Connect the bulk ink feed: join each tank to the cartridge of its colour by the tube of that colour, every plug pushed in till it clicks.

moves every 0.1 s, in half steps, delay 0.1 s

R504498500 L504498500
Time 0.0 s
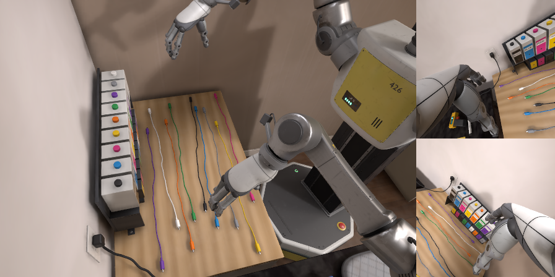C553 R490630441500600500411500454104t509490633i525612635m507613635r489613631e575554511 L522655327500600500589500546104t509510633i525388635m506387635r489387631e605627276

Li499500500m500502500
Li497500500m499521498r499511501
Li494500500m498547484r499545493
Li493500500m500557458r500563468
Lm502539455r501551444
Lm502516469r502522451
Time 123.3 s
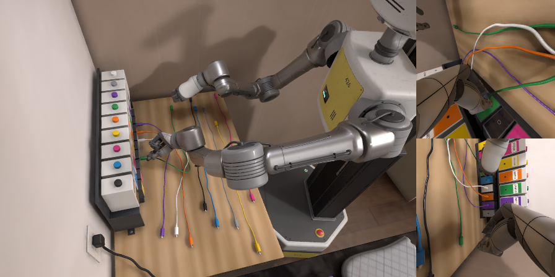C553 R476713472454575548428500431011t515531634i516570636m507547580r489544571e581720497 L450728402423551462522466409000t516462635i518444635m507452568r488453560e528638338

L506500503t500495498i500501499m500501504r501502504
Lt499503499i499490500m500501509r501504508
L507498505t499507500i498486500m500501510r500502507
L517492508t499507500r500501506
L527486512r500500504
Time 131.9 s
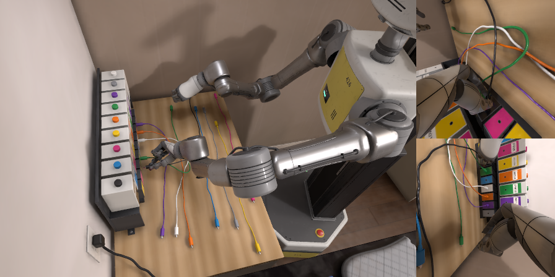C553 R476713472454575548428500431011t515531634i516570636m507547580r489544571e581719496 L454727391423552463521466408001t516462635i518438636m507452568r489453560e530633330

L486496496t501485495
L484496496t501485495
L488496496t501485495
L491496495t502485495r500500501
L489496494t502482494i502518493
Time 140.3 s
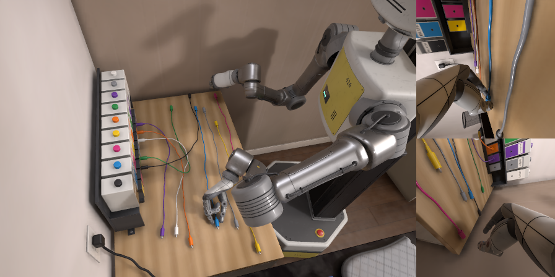C553 R520721503486574566402500480011t515531634i516570636m507547580r489544571e616732497 L517739342513554417599500515005t516465635i516434637m507453580r489457571e536652322

L502488500t501493499i501510499
L500472502t501492497i502510497
L495448505500502500500t502482493i503519492m500500497r500500497
L494428511500506500500t502480493i503519492e489436507
L492410515498516498500t502483495i503515495m500500496r500500497e484404516
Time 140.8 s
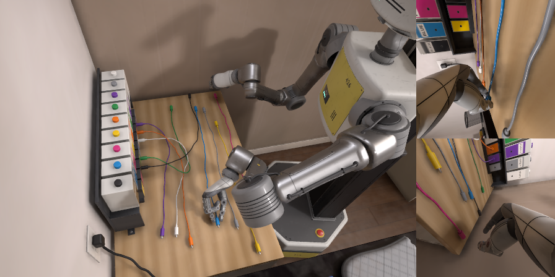C553 R520721503486574566402500480011t515531634i516570636m507547580r489544571e616732497 L516734342512554417599500515001t516464635i517439637m507453579r489457570e536649320

L491400519495526493500t502482494i503517494m500500497r500500497e491396509
L488394529493532491500t502480493i503520492m500500497r500500497e500404502
L482398538495534493500t503477492i504523490m500500497r500500497e503410505
L474412555495536493500t503475490i505526489m500500497r500499497
L468430570493538491500t502476491i504523490m500500497r500499497
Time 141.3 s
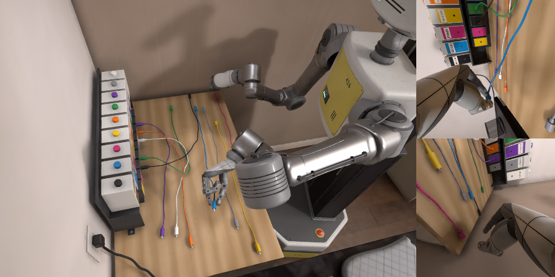C553 R520721503486574566402500480011t515531634i516570636m507547580r489544571e616732497 L512709349496552414600495492001t516463635i517439636m507453574r489456565e534625322

L464454582493538491500t502480493i503519492m500500497r500499497
L462472585493538491500t502478492i502523491m500500497
L461486587495538493500t503475491i502525489m500499497r500499498
L463494588495540493500t503472489i503528487r500498499
L463502588495540491500t504470487i501531485m500499499
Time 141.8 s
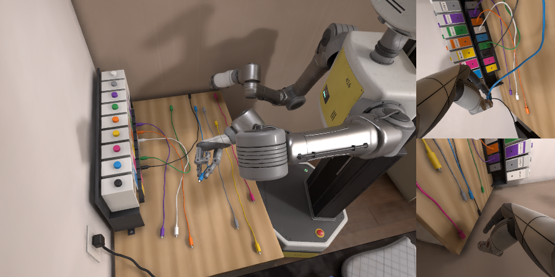C553 R520721503486574566402500480011t515531634i516570636m507547580r489544571e616732497 L502698369471548417591487460000t516462635i522439637m507452569r489455561e532614332

L463506586495540491500t504469487i504530485
L462510583497540492500t505470487
L462514583497540492500t504470487e491500533
L458518583497540492500t505470487e493500537
L456520583495540491500t505470487
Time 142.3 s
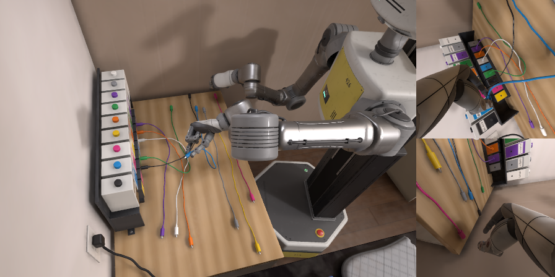C553 R520721503486574566402500480011t515531634i516570636m507547580r489544571e616732497 L490700391448547429571477433001t516462635i518439636m507451568r489453560e529613342

L450524582495540491500t505470487
L442530579497540492500
L436542568497538492500e491530523
L430552553497538492500e492538517
L426566526497536492500e492554497
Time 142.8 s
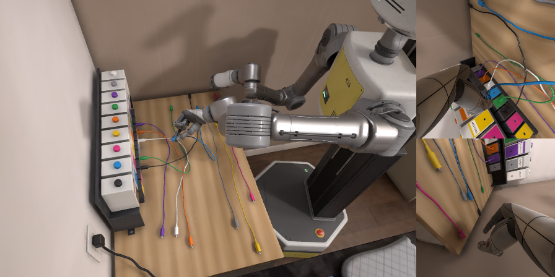C553 R520721503486574566402500480011t515531634i516570636m507547580r489544571e616732497 L476707412430548447543469415001t516462635i518439636m507451568r489453560e527617351

L424574497499532494500e495568479
L426572481501520496500e496568483
L430562478500510498500
L438540481
L448522482
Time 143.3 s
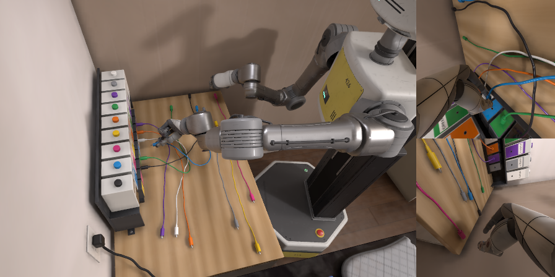C553 R520721503486574566402500480011t515531634i516570636m507547580r489544571e616732497 L456724415423550462522465409001t516462635i518439636m507451568r489453560e526630351

L469508488
L489502494
L500498498502500500500t505477491i503523490
Lt504485495i502515494r500500499
L502498498t504485495
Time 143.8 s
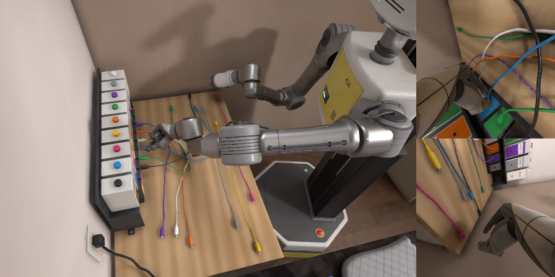C553 R520721503486574566402500480011t515531634i516570636m507547580r489544571e616732497 L449727413423551462522465409001t516462635i519439637m507451568r489453560e526635351

L496496499t504485496i499516494
L490496501502500500500t505485495
L490496501t505485495
L492496497t505485495
L492496497t505485495r500500501
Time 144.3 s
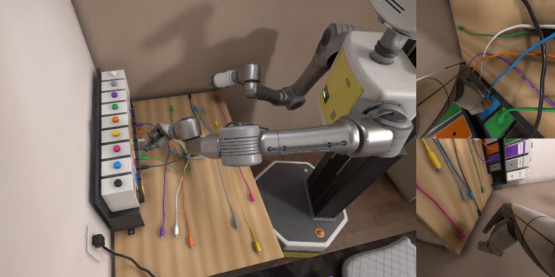C553 R520721503486574566402500480011t515531634i516570636m507547580r489544571e616732497 L447727413423551463522466408001t516462635i517438636m507451568r489453559e526635350

L492498497t505485495
L491498495t505485495
L489496492500500500500t505484495i503518494
L491496493t505481493i504521492
Lt505478492i504523490
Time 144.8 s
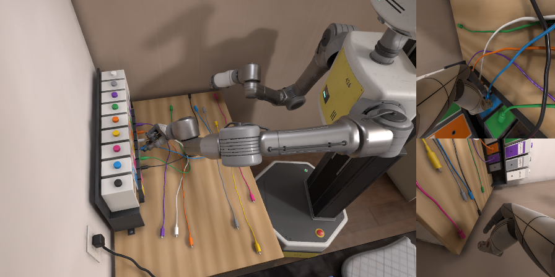C553 R520721503486574566402500480011t515531634i516570636m507547580r489544571e616732497 L445727412423552463521466408001t516462634i517438636m507451568r489453560e526636350

Lt505476491i504526489
Lt506473489i502529486
Lt507470488i501531485
Lt507467485i505534483
L493498493t508464483i508536481
